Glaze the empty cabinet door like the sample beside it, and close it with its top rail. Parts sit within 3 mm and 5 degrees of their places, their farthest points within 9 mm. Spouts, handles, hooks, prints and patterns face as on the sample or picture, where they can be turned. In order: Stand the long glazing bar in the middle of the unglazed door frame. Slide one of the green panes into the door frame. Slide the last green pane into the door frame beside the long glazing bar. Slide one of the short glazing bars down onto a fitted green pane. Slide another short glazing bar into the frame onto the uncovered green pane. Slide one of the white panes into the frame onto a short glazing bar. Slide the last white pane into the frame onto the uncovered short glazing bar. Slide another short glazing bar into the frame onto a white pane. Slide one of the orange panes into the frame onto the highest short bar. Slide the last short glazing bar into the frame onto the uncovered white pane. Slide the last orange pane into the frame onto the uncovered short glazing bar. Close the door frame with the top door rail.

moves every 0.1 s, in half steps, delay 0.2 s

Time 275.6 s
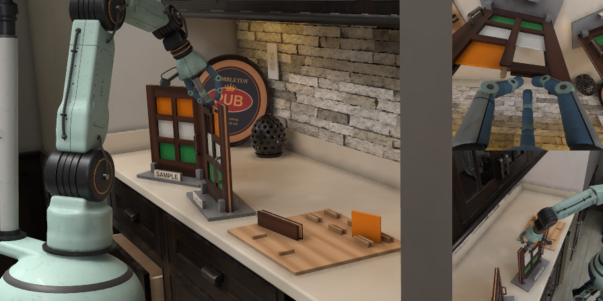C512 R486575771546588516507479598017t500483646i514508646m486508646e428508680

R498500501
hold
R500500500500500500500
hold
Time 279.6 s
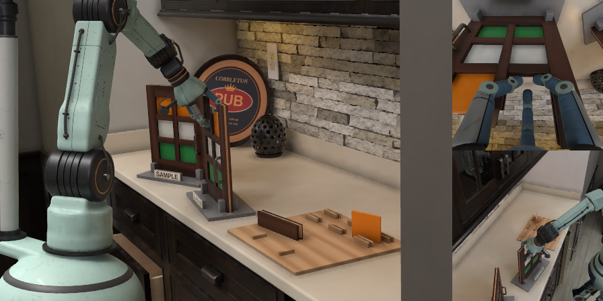C512 R486591771553584514518473594020t500483647i518509648m486508646e428509684

R430490482i496498498
R431492480
R456496488i498499499
hold
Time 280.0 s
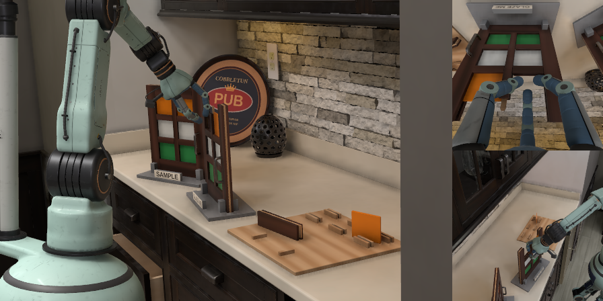C512 R475586768553584514518472594019t500483647i516509648m486508646e425507679

hold
hold
hold
hold
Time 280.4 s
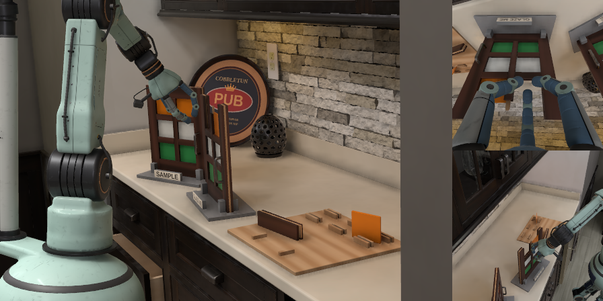C512 R469586767553584514518472594018t500483647i515509647m486508646e424506676

R500500500
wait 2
R529506507
R556514515
R564518517
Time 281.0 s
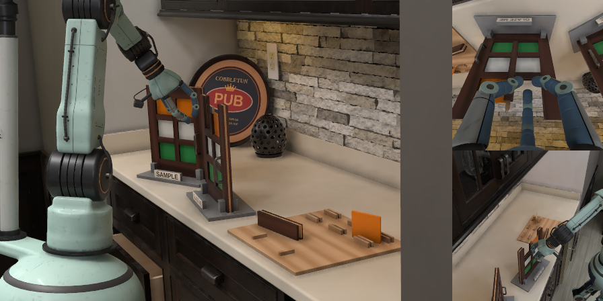C512 R470586767553584514518472594017t500483647i514508647m486508646e424506676

R556518515
R543518510
R531518507
R518512504
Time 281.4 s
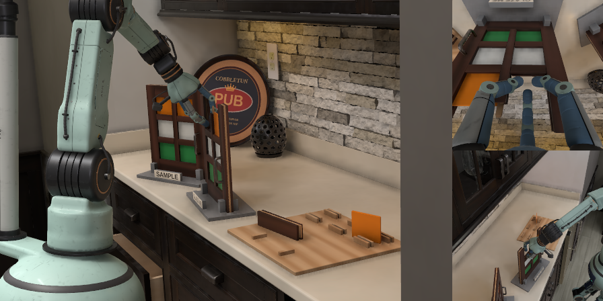C512 R483590770552584514519473594017t500483647i514508647m486508646e427508682

hold
hold
hold
R500500500
